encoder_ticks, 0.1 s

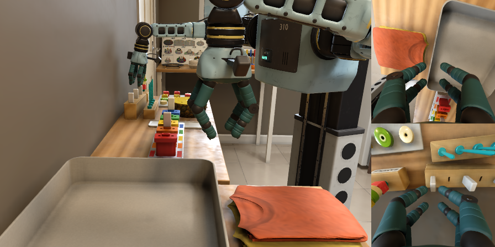R joints 98 93 -99 89 86 -80 -68, 426 -574 120, 16 -7 -98, 42 91 0, 19, tips 19 -18 131, 19 18 131, -19 17 131, -19 -17 131. L joints 92 69 -79 98 -87 103 20, 467 361 200, 0 0 -100, 99 -16 0, 25, tips 19 21 131, 19 -21 131, -19 -20 131, -19 21 131. Torso joints 705. Base. Camera 702 835 367, -32 -90 -29, -94 34 1
3162,3101,927,3062,3026,1141,1273,19,19,-18,131,19,18,131,-19,17,131,-19,-17,131,3099,2836,1146,3167,1055,3215,2276,25,19,21,131,19,-21,131,-19,-20,131,-19,21,131,705,0,0,2048

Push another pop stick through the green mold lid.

3149,3097,918,3060,3027,1163,1273,19,19,-18,131,19,18,131,-19,17,131,-19,-18,131,3099,2836,1146,3167,1055,3215,2276,25,19,20,131,19,-20,131,-19,-20,131,-19,20,130,705,0,0,2048
